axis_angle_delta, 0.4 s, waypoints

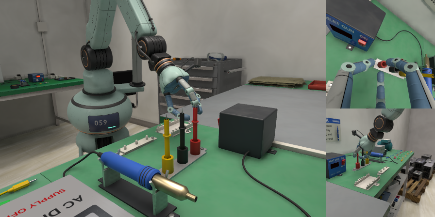R 559 206 111, 65 26 -71, 43 -90 7, 31, tips 0 -24 146, 20 11 147, -20 12 146. Base. Camera 1110 -83 288, -91 33 -26, 35 94 -3

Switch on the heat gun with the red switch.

position: -2.7 4.7 -3.5; rotation: 0.64 -0.75 0.17 9.9; gripper: 3.2; thumb: 0.0 0.0 0.0; index: -0.1 -0.1 0.0; middle: 0.0 0.0 0.0
